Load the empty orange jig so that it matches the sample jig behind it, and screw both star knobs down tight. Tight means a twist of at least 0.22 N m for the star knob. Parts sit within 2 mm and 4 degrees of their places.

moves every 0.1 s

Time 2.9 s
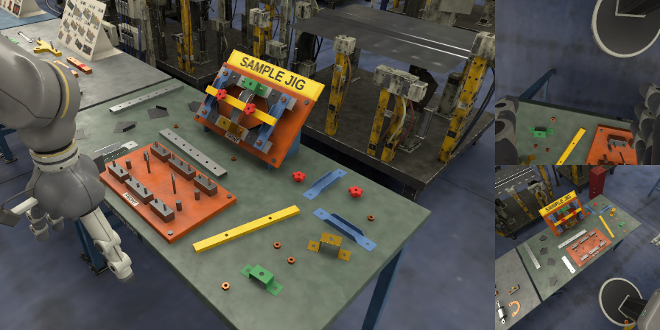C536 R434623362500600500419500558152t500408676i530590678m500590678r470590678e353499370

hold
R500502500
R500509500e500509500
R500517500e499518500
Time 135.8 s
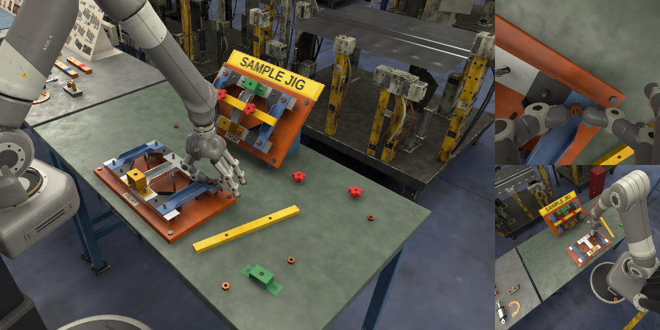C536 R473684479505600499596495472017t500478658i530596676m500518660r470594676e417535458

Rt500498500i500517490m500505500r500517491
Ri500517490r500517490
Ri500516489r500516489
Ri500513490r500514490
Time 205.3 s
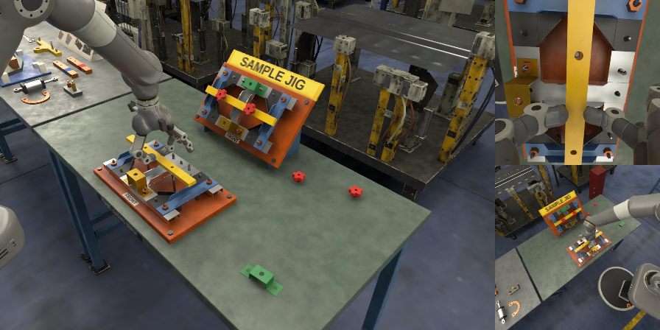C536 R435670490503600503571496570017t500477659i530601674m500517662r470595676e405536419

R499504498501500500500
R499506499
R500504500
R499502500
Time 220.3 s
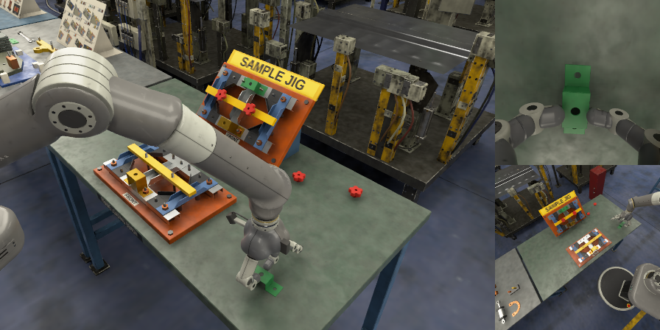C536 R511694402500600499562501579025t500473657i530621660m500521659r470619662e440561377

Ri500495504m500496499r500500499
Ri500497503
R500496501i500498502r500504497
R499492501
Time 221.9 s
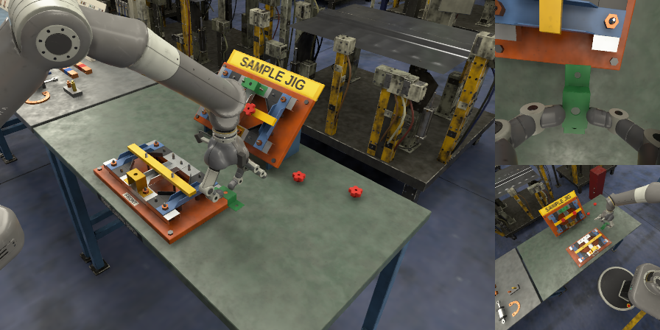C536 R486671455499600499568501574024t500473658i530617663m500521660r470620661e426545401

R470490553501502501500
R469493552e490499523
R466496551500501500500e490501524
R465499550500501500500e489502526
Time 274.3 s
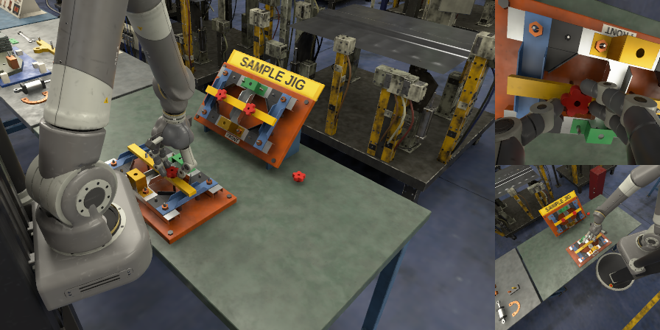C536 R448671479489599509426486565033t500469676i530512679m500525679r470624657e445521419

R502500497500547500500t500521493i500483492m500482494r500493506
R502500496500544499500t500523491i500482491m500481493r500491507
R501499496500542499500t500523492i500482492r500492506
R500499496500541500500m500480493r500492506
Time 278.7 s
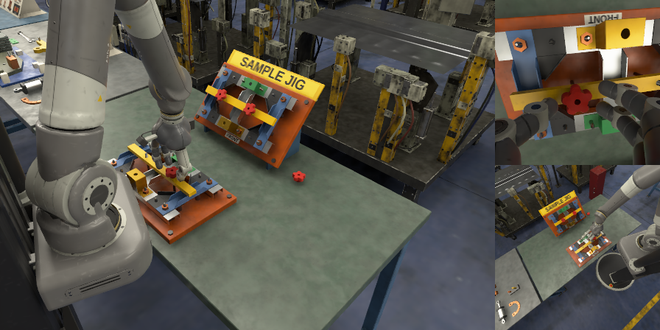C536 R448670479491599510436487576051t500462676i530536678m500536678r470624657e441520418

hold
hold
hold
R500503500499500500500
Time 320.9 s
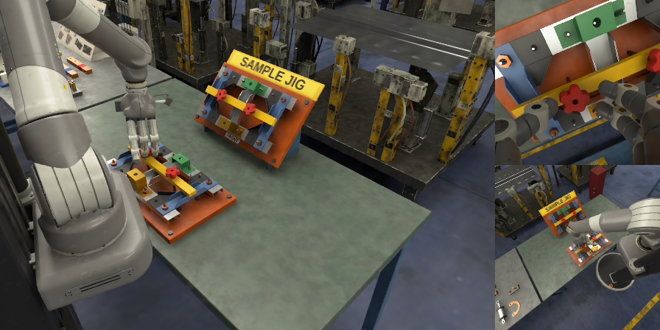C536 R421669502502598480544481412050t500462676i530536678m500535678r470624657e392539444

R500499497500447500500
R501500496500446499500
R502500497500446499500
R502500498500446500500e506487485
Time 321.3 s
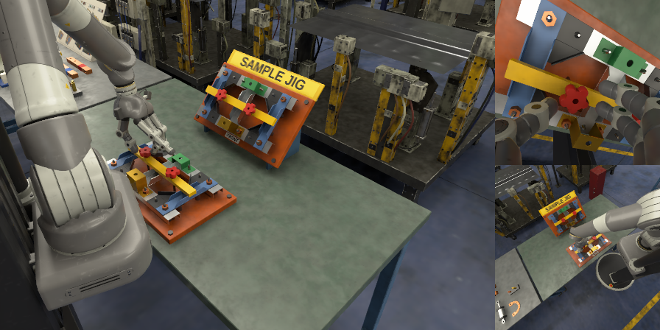C536 R422669501517598488594481473050t500462676i530536678m500535678r470624657e395534439

R503499498500446500500
R503499498500446500500
R503500499500446500500
R503500500500446500500
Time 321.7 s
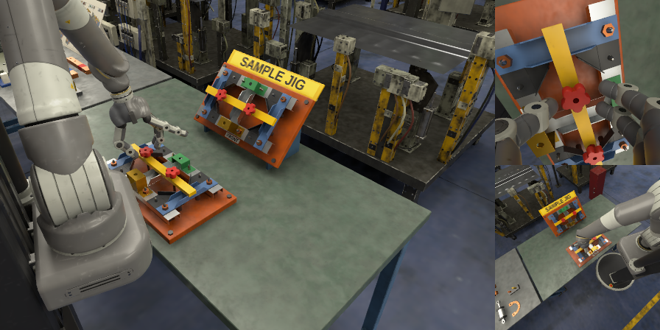C536 R423669501520598504583481553050t500462676i530536678m500535678r470624657e401528433

R503499501501447500500
R503499501501450500500
R503500501500453500500
R502500502500457500500
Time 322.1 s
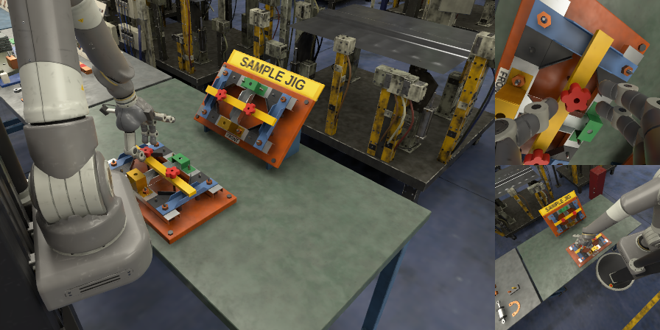C536 R424669502512598517523480595050t500462676i530536678m500535678r470624657e413524429

R501500503500461501500
R501500502500463501500
R501499502500463500500
R501499502500464500500
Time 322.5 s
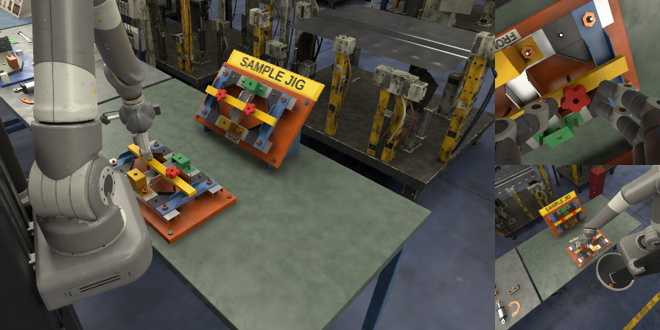C536 R424669503501598521467480592050t500462676i530536678m500535678r470624657e425523428

R500500502500464501500
R500501502499462501500
R500500502499461501500
R499500502500459501500
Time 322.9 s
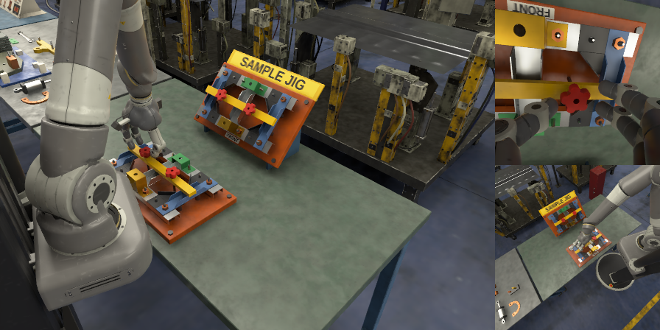C536 R423669504489598517421481559050t500462676i530536678m500535678r470624657e439525429

R498500502500457501500
R498501501500456500500e530513508
R498501502500454500500
R497500501499451501500
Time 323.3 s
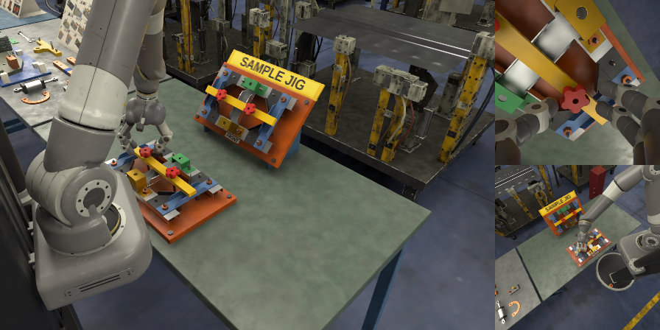C536 R422669504481598506402481494050t500462676i530536678m500535678r470624657e453530432

R498500500499450501500
R498500500500449500500e518518514
R497500500500462500500
R498500500500484500500
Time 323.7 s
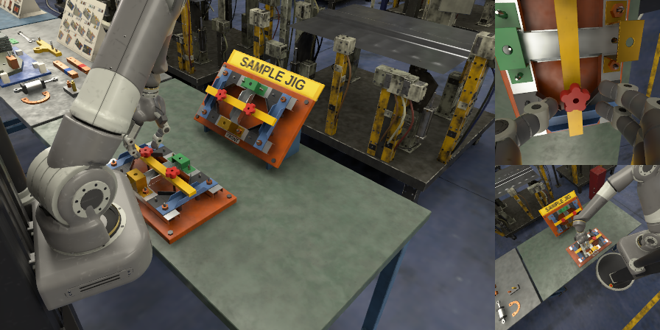C536 R421669504480598493424481438050t500462676i530536678m500535678r470624657e462537437

R500501499500497500500
R500500499
hold
R499501501
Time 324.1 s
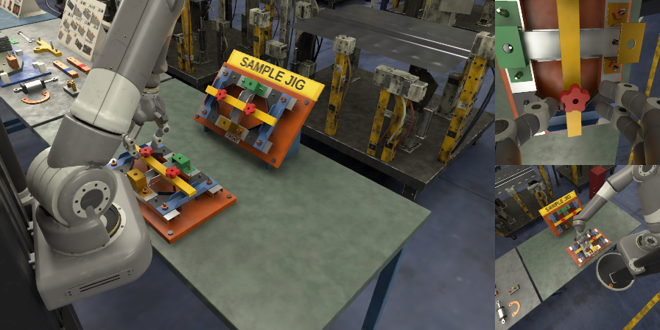C536 R421669503480598493425481437050t500462676i530536678m500535678r470624657e462537438

R500503500t500501500i500499500
R500503500499501500500t500505500i500495500m500496500
hold
Rt500505500i500495500m500496500
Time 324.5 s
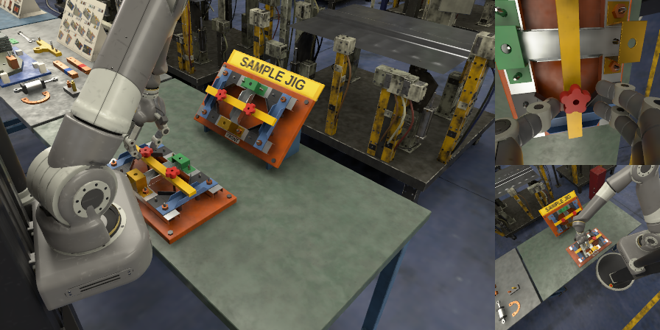C536 R421670504480598493424480438043t500466676i530532678m500532678r470624657e462538439

Rt500505500i500495500m500496501
Rt500505500i500495500m500496501
Rt500505500i500495500m500496500
Rt500499500i500495500m500494500
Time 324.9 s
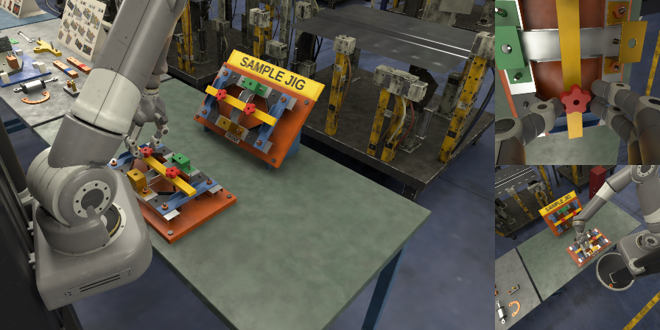C536 R421670504480598493424480438034t500470676i530526678m500527678r470624657e462538439

Rt500499500i500495500m500494500
Ri500495500m500495500
Ri500495500m500494500
Ri500495500m500494500
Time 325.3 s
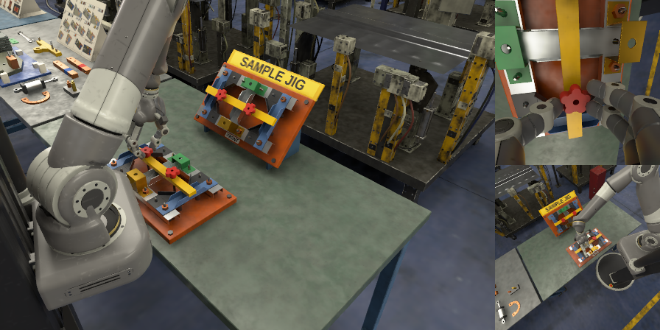C536 R421670504480598493424480438029t500468676i530520678m500521679r470624657e462538439

Ri500495500m500499500
Ri500495500
Ri500495500
R501501500500514500500i500495500
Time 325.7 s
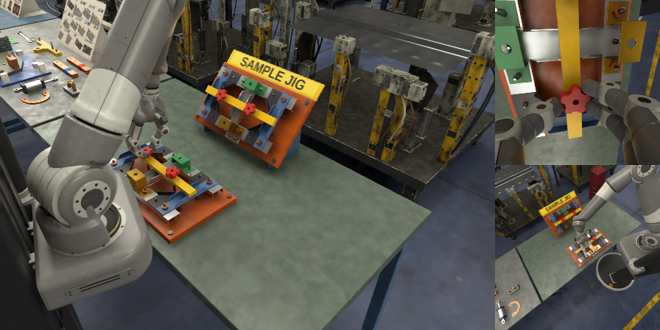C536 R421670504480598493423480440030t500468676i530514678m500521679r470624657e462538439

R502501500500535500500i500495500
R503500500501548499500i500495500
R503500499501550499500i500494500
R503500499500549500500t500509497i500494497m500492497r500499501
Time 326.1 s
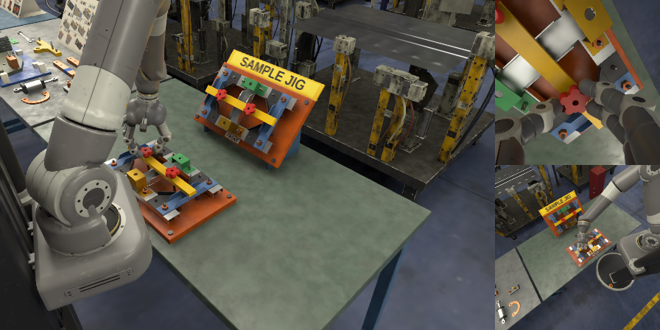C536 R422670504481598508402481504031t500468676i530510679m500522679r470624657e455532434

R503500498500548500500t500519494i500489494m500485495r500495504
R503500498500546500500t500526491i500484491m500480492r500491507
R502500497500543500500t500524492r500492506
R501500497500540499500i500483492m500480493r500492506
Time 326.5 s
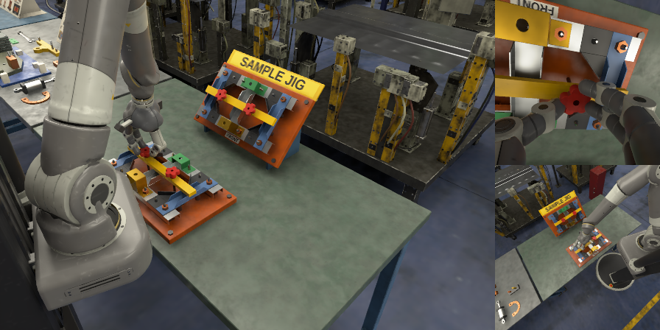C536 R423670504490598518427480566026t500471675i530510678m500520678r470616664e442526431

R501499497500539499500r500492505
R500499497500537500500r500492505
R500500496500536500500i500482491r500492505
R499500497499536499500r500492505
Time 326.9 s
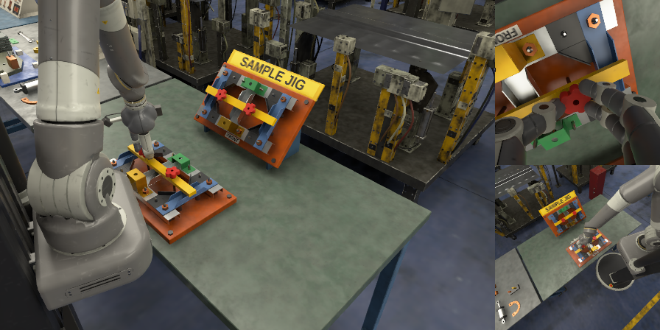C536 R424670503501598521474480594025t500472675i530510678m500520678r470606671e428523429

R499500497499537499500r500492505
R498500497499538500500r500492504
R498500497499539500500e466504503
R497500497499543500500
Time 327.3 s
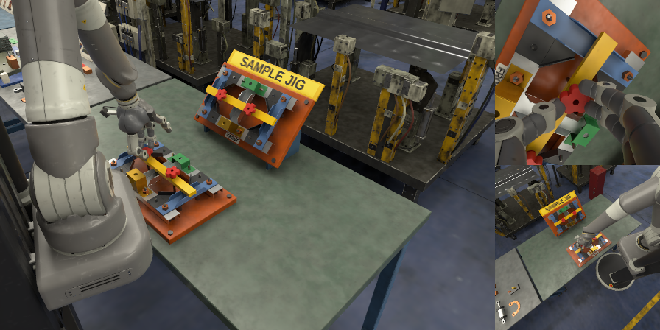C536 R424670502512598516532481593024t500472675i530510678m500520678r470597675e414524430

R497500497500548499500r500497501
R497500498500551499500
R496500498499554500500
R496500499499554500500
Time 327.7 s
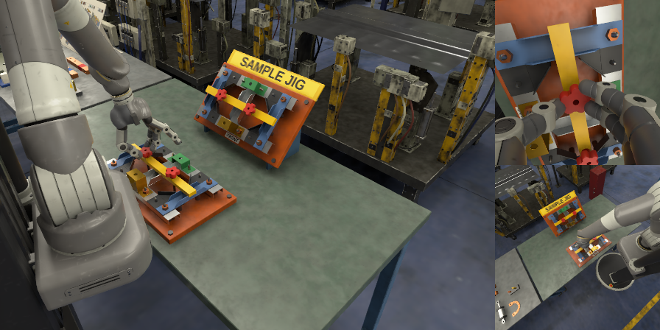C536 R423670501521598502589481542024t500472675i530510678m500519678r470595676e401528433

R496500500500554500500
R496500501500555500500
R496500502500555500500
R497500502500554500500
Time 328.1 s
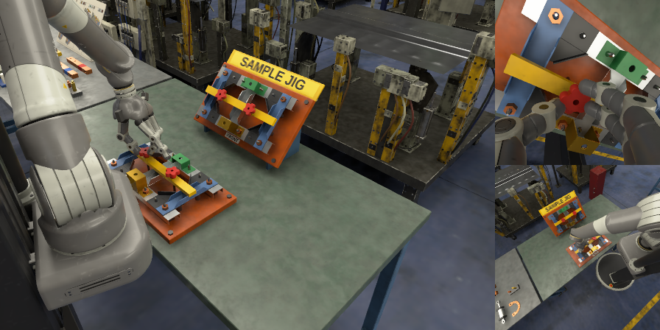C536 R421670500516598486590480462024t500472675i530510678m500519678r470594676e393535439

R498500502501554500500
R498501503501554500500
R499500503500554501500
R500500503500554501500e494511509
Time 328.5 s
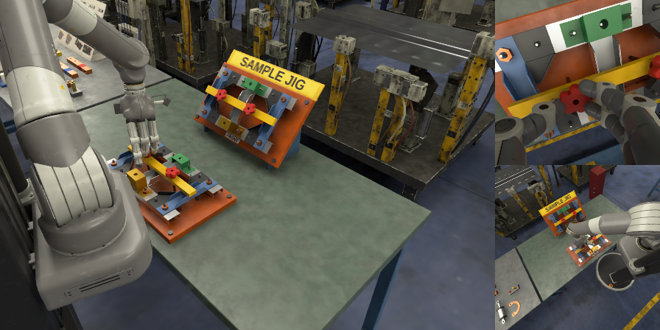C536 R420670502500598479533480408024t500472675i530510678m500519678r470594676e390541444

R500501503501554500500
R501500503501554499500
R502500503500554500500
R503501502500554500500
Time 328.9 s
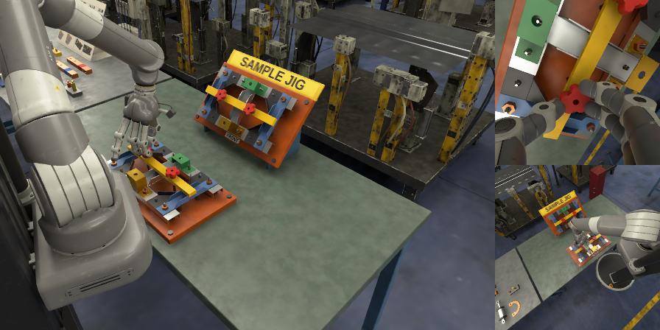C536 R420670503484598486453480414024t500472675i530510678m500519678r470594676e387544446

R503501501501550500500
R502500501501531500500
hold
R500500500500501499500
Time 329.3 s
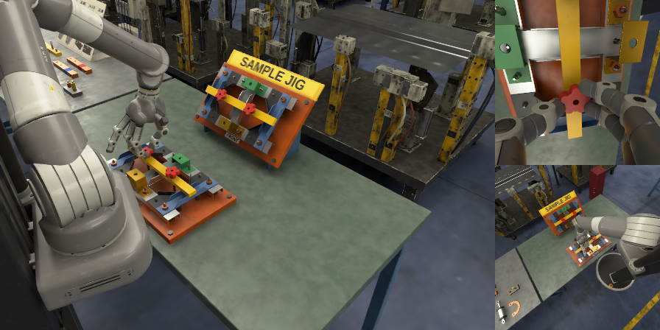C536 R421670504480598493425480437024t500472675i530510678m500519678r470594676e384545446

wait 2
Rt500517494i500486493m500486495
Rt500506498i500495498m500495498
Rt500499500i500501500m500501500
Rt500498500i500502500m500502500
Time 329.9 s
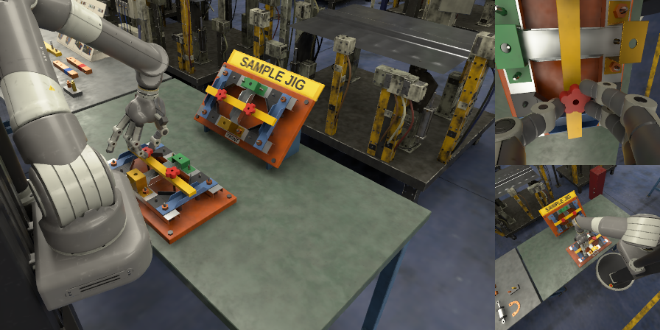C536 R421670504480598493425481437026t500471675i530511678m500520678r470594676e384545446

Rt500497500i500503500m500503500
Rt500496500i500503500m500504500
Rt500487500i500521499m500515500r500514493
Ri500525499r500517491
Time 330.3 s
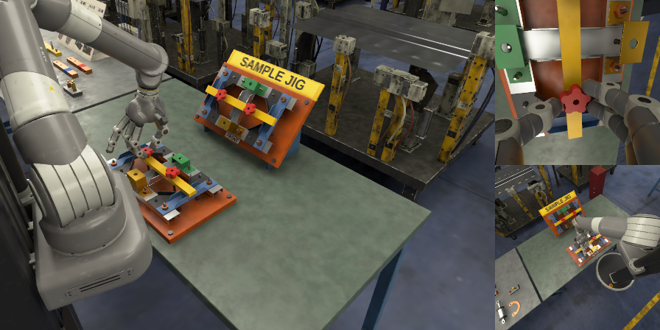C536 R421670504481598493425481437038t500465676i530518678m500526678r470598675e384545445

Rt500494500i500518500m500509500r500517490
Rt500501500i500507500r500516489
R500500499500496500500t500504500r500513490
R499498499500477500500r500509493
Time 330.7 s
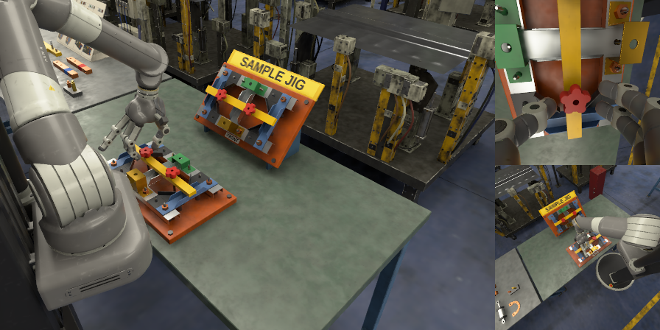C536 R421670503481598493426481435052t500460676i530536678m500535678r470620661e384545446

R498496498500456500500
R498497498500447500500r500502498
R499499497500445500500e515492499
R499500497500446500500r500501499e516489497
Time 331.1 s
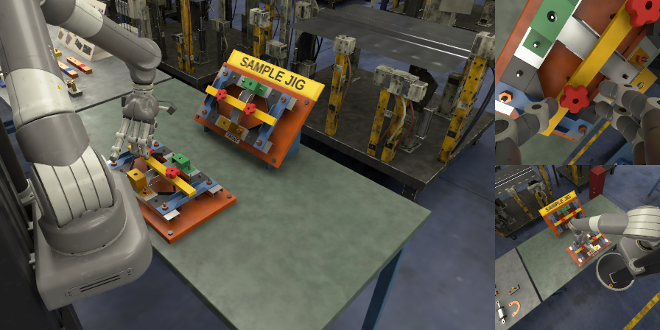C536 R420669502491598482490481402050t500462676i530536678m500535678r470622659e390542445

R500500497500446499500r500504496
R500499497500446499500
R500499497500446500500r500504497
R501500497500446500500
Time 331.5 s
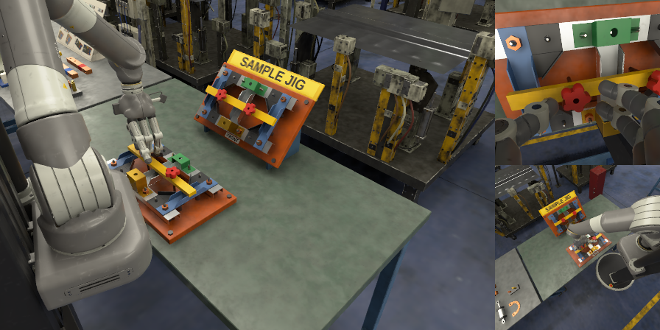C536 R420669501507598481566481427050t500462676i530536678m500535678r470623658e393537442

R502500497500446499500r500502498
R502500497500446499500
R502499498500446500500
R503499499500446500500
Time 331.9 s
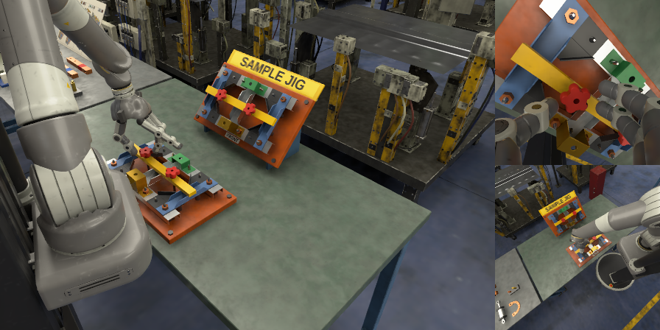C536 R422669501519598493598481500050t500462676i530536678m500535678r470625656e398532437

R504500499500446500500
R503500499500446500500
R503499500500447500500
R503499501500450500500
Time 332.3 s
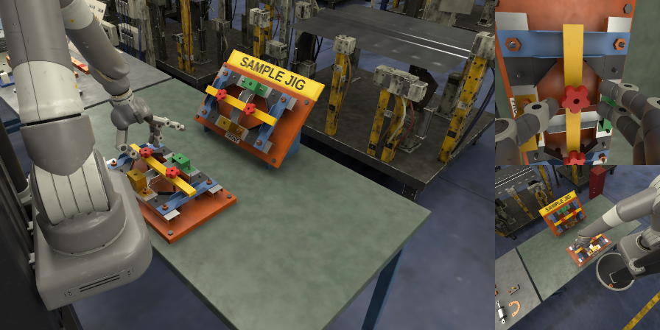C536 R423669501518598509566481573050t500462676i530536678m500535678r470625656e407526431

R502500502500452500500
R502500502500456500500
R502500502500460501500
R501500502500462501500
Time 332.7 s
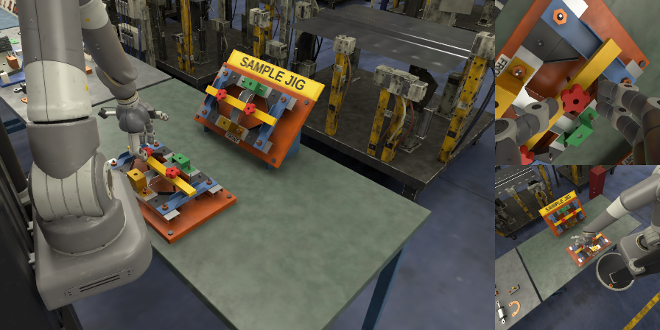C536 R423669502508598519504481598050t500462676i530536678m500535678r470625656e419523429

R501500502500464501500
R500499502500464501500
R500499502500464501500
R500500502500463501500
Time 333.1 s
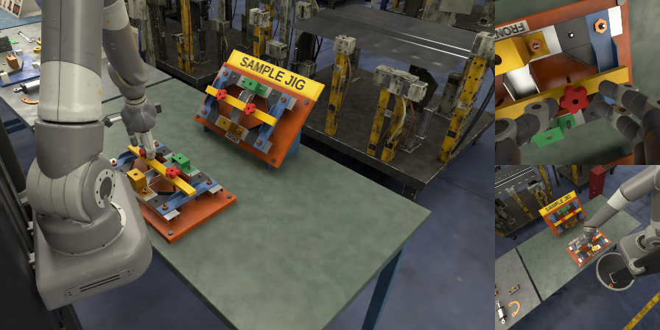C536 R423669503497598520451481585050t500462676i530536678m500535678r470625656e432523429

R500501502500461501500
R500501502500460500500
R499500502500458500500
R498500501499455501500e533514506
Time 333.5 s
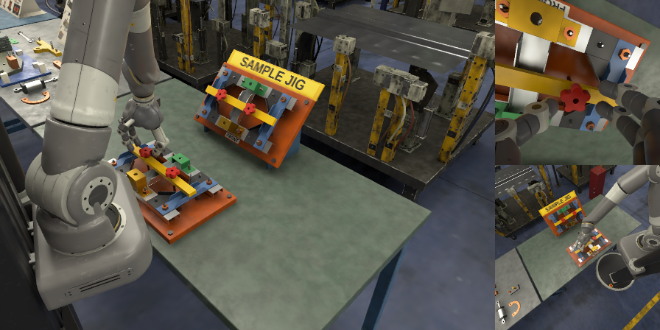C536 R423669504486598515410481540050t500462676i530536678m500535678r470625656e447527430

R498500501499453501500
R497501501500452501500
R497501501500451500500
R497500500500449500500
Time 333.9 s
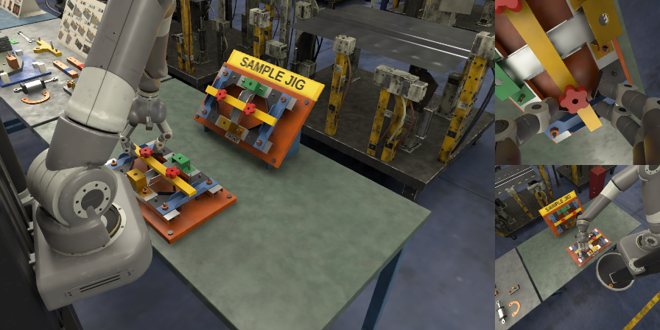C536 R421669504480598501407481470050t500462676i530536678m500535678r470625656e459534435

R498500500499458500500
R499501499499480500500
R499500499500495500500
hold
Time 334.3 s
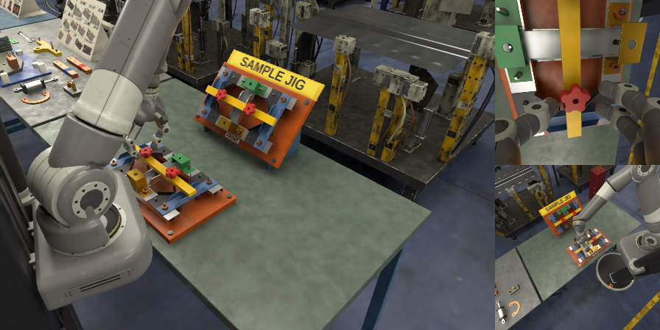C536 R421669504481598493425481436050t500462676i530536678m500535678r470625656e463539438

hold
R500502500500502500500
R500504500500503500500t500504500i500496500m500496500
Rt500505500m500495500
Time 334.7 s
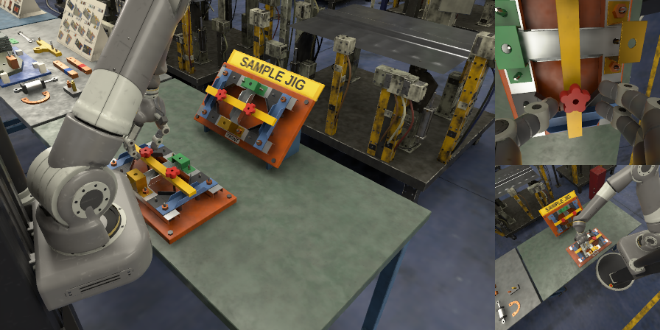C536 R421670504481598494424481438048t500463676i530535678m500534678r470625656e463539438

Ri500496500m500495500
Rt500505500i500496500m500495500
Rt500505500i500496500m500495500
Ri500496500m500495500
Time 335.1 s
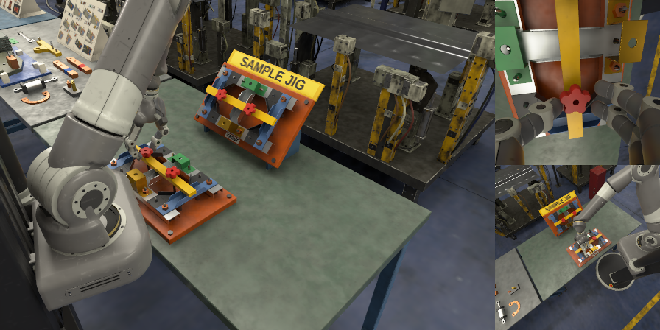C536 R421670504480598494424481438036t500468676i530530678m500528678r470625656e463539438

Rt500499500i500496500m500495500
R500500500t500499500i500496500m500495500
Ri500496500m500495500
Ri500496500m500495500
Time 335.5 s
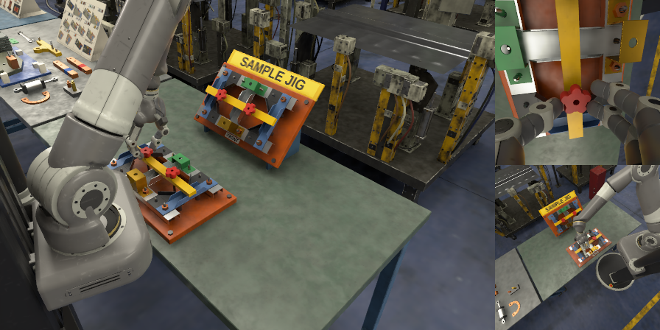C536 R421670504481598494424481438031t500468676i530525678m500522678r470625656e463539438

Ri500496500m500499500
Ri500496500
Ri500496501
Ri500496501
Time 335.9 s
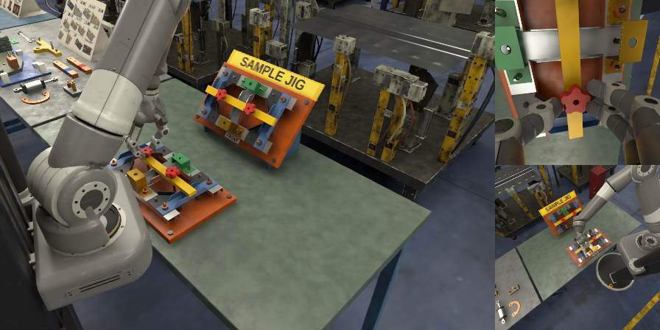C536 R421670504480598494424481438030t500468676i530520678m500522678r470625656e463539438

R501500500500504500500i500495500
R502500500500522500500i500494500
R503500500500542500500i500494500
R502500499500551500500i500494500m500499500
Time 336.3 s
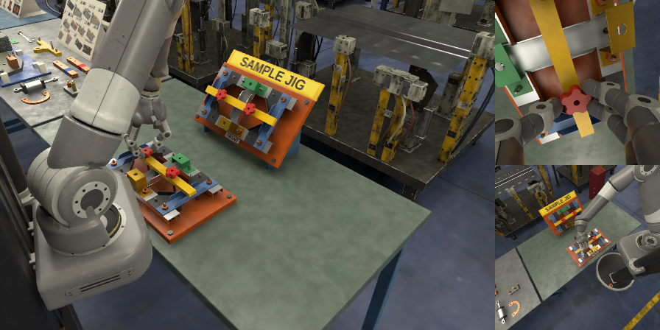C536 R422670504480598500408481467032t500468676i530515679m500523678r470625656e461536436

R502500499500551500500i500494499
R503500499500549500500i500497499
R503500498500548500500t500509498i500495498m500493498r500497503e464483493
R502500498500545500500t500518495i500488495m500485495r500493506
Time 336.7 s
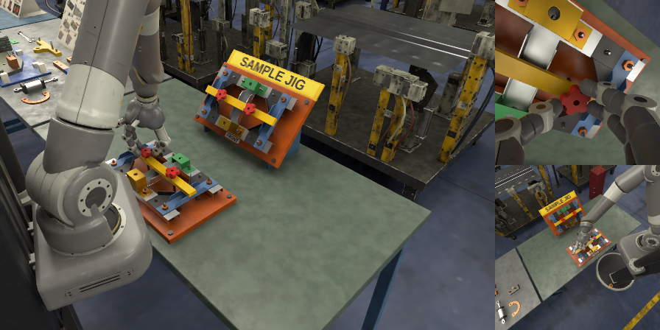C536 R423670504485598514410480540031t500469676i530511678m500523679r470625657e448528431

R501500498500542499500t500524491i500482491m500479492r500493506
R501500498500539499500r500492506
R501500498500538500500t500523491i500483492m500479492r500492506
R500500498500537500500r500492506
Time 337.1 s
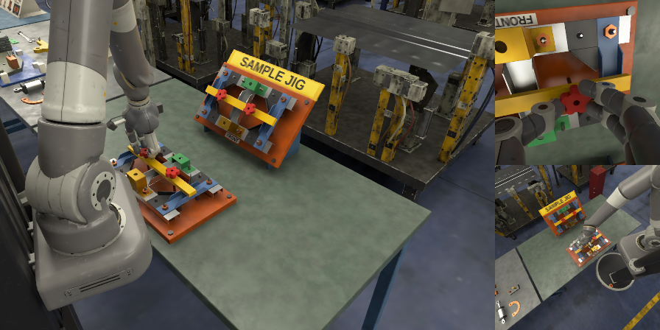C536 R423671503495598520444480581027t500471675i530509677m500521678r470616664e433524430

R500500498500537499500r500492505
R500500498500537499500r500492505
R499500498500537500500r500492505
R499500498499538500500r500492505
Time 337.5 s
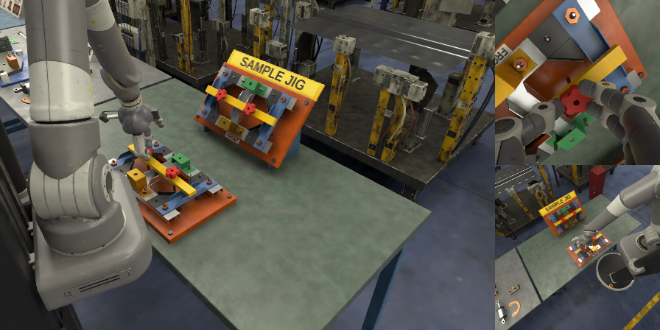C536 R424671502507598520503480598027t500471675i530509677m500521678r470605671e419523430

R499500498499542500500
R498500498500546499500
R498500498500550499500
R497500499500553500500
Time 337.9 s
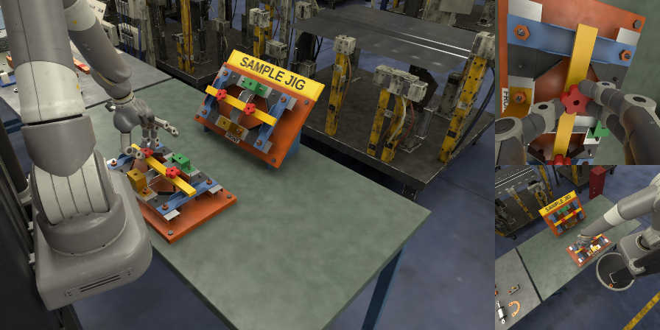C536 R423671501518598510565480573027t500471675i530509677m500521678r470600675e406526432

R497500499500554500500
R497500500500553500500e477515513
R497500501500553501500
R498500501500551501500
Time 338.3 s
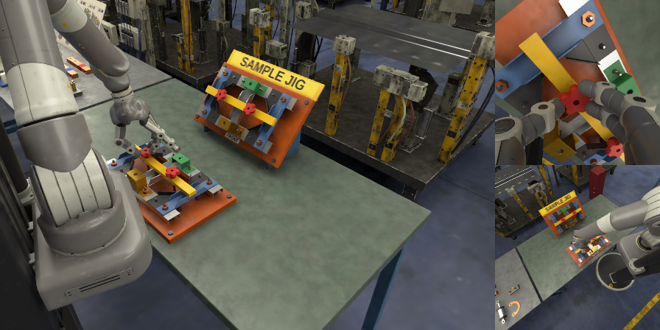C536 R422671500520598494598480502026t500471675i530509678m500520678r470600675e396532437

R499500501500532500500
R500500500500512500500
R500500500
hold
